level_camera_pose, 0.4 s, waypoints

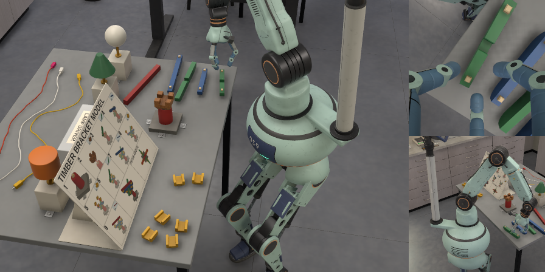R 57 1150 1650, 7 96 -26, -100 8 2, 46, tips 0 -31 147, 27 16 146, -27 16 147. Base. Camera 1225, 0 68 73, 100 1 0
R514788662507596474400508502046t500500500i500500500m500500500 B500500500

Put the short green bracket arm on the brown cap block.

R513800663507597475400508502046
